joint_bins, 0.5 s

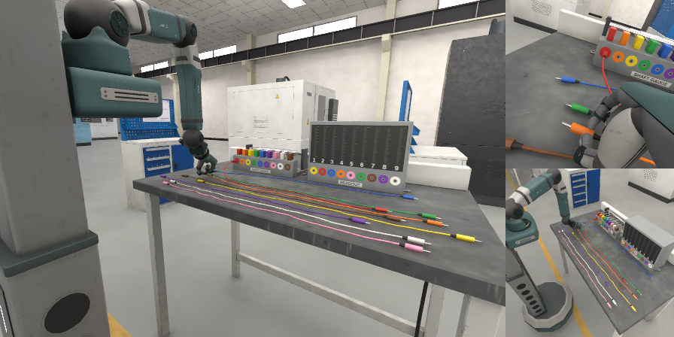R joints -20 67 112 -43 38, 538 206 15, 7 42 -91, 99 -17 0, 1, tips 18 34 106, 19 56 108, 7 45 63. Torso joints 820. Base. Camera -201 -573 260, 81 56 -20, 57 -82 0

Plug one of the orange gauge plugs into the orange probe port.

129 109 137 144 142 0 128 128 128 128 128 128 128 128 128 128 128 128 128
